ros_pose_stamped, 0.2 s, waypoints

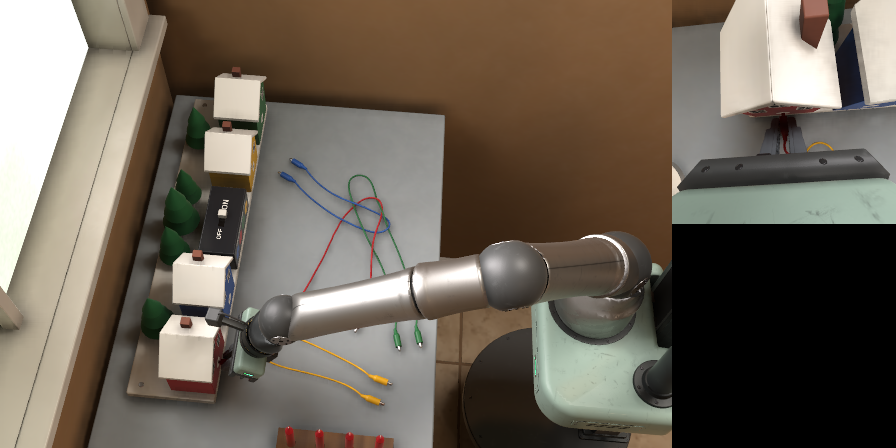R 700 194 57, 48 0 -88, 0 -100 0, 11. Camera 464 724 1441, 5 -51 -86, -100 -9 0
pose: {position: {x: 0.7004, y: 0.1936, z: 0.0566}, orientation: {x: 0.969, y: -0.002, z: 0.247, w: 0.001}}
gripper: {position: 0.0110}

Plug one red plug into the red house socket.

pose: {position: {x: 0.7083, y: 0.1932, z: 0.0575}, orientation: {x: 0.968, y: 0.001, z: 0.250, w: 0.000}}
gripper: {position: 0.0003}
